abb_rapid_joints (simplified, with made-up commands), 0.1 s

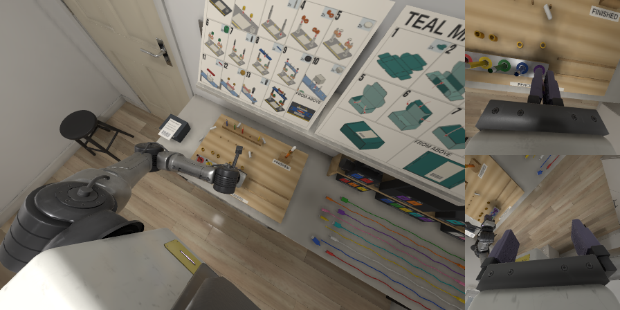R joints 114 73 -72 130 -55 115 -90, 300 -330 596, 0 0 -100, -39 -92 0, 94. L joints 23 33 -63 132 11 -103 76, 350 123 170, 42 6 -90, 13 -99 0, 6. Torso joints 551. Base. Head 37 69. Camera 205 34 814, 29 22 -93, 60 -80 0
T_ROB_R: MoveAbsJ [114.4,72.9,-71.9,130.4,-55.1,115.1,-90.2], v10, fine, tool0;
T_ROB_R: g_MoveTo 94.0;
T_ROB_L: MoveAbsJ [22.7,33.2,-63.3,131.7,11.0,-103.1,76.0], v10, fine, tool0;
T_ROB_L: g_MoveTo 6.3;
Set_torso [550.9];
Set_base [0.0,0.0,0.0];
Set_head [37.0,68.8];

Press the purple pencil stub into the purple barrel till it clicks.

T_ROB_L: MoveAbsJ [21.7,33.4,-63.9,129.9,9.8,-100.8,76.0], v80, fine, tool0;
T_ROB_L: g_MoveTo 0.0;
Set_base [0.0,0.1,0.0];
